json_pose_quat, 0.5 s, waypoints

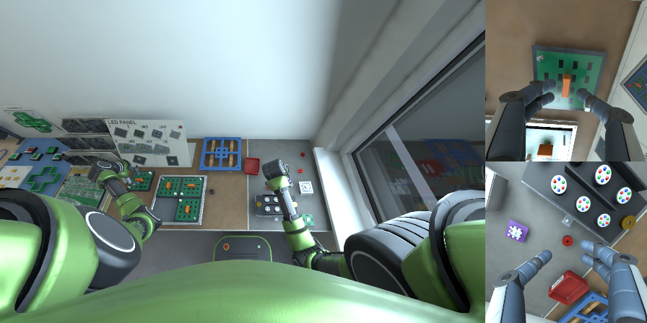R 430 -168 955, -3 4 -100, -62 78 5, 43, tips 0 -30 145, 12 29 147, -12 30 147. L 478 609 906, 0 0 -100, 100 -1 0, 32, tips 0 25 145, 12 -24 147, -12 -25 146. Base. Head 0 60. Camera 99 2 1756, 50 0 -87, 0 -100 0
{"right": {"position": [0.430, -0.168, 0.955], "rotation": [0.005, 0.331, -0.943, -0.025], "gripper": 0.043, "thumb": [0.000, -0.030, 0.145], "index": [0.012, 0.029, 0.147], "middle": [-0.012, 0.030, 0.147]}, "left": {"position": [0.478, 0.609, 0.906], "rotation": [0.001, 0.710, 0.704, 0.000], "gripper": 0.032, "thumb": [0.000, 0.025, 0.145], "index": [0.012, -0.024, 0.147], "middle": [-0.012, -0.025, 0.146]}, "base": [0.000, 0.000, 0.000], "head": [0.000, 1.049]}

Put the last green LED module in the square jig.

{"right": {"index": [0.012, 0.030, 0.147]}, "left": {"position": [0.477, 0.609, 0.882], "rotation": [0.001, 0.710, 0.704, 0.001], "gripper": 0.015, "thumb": [0.000, 0.015, 0.145], "index": [0.012, -0.014, 0.147], "middle": [-0.012, -0.018, 0.146]}, "base": [0.000, 0.000, -0.001], "head": [-0.001, 1.049]}
